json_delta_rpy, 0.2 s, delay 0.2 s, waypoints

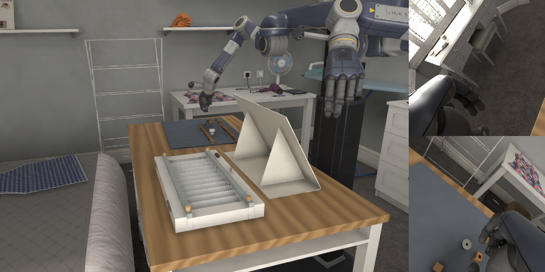R 210 -617 93, 0 1 -100, -21 -98 -1, 20, tips 16 23 106, 17 71 108, 6 43 74, -10 41 65, -21 39 59. L 398 378 327, 0 0 -100, -70 -71 0, 21, tips 14 -29 124, 24 -65 126, 6 -65 125, -10 -40 66, -21 -39 60. Base. Camera 966 837 490, -44 -84 -31, -88 47 -2

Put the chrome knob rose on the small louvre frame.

{"right": {"position": {"x": -22.8, "y": -44.3, "z": -37.0}, "rotation": {"roll": -0.6, "pitch": -0.1, "yaw": 0.1}, "grip": 0.22, "thumb": {"thumb_x": 0.0, "thumb_y": -0.1, "thumb_z": 0.0}, "index": {"index_x": -0.1, "index_y": -0.1, "index_z": 0.0}, "middle": {"middle_x": 0.0, "middle_y": 0.2, "middle_z": -0.3}, "ring": {"ring_x": 0.0, "ring_y": 0.0, "ring_z": -0.4}, "little": {"little_x": 0.2, "little_y": 0.4, "little_z": -0.1}}, "left": {"position": {"x": 0.5, "y": -1.0, "z": 0.1}, "rotation": {"roll": -0.2, "pitch": 0.1, "yaw": 0.0}, "grip": 0.23, "thumb": {"thumb_x": 0.1, "thumb_y": 0.1, "thumb_z": 0.0}, "index": {"index_x": 0.0, "index_y": 0.1, "index_z": 0.0}, "middle": {"middle_x": 0.0, "middle_y": -0.1, "middle_z": 0.1}, "ring": {"ring_x": -0.1, "ring_y": 0.0, "ring_z": -0.5}, "little": {"little_x": 0.3, "little_y": 0.0, "little_z": 0.1}}, "base": {"forward": 0.0, "left": -0.3, "turn_left": 0.0}}
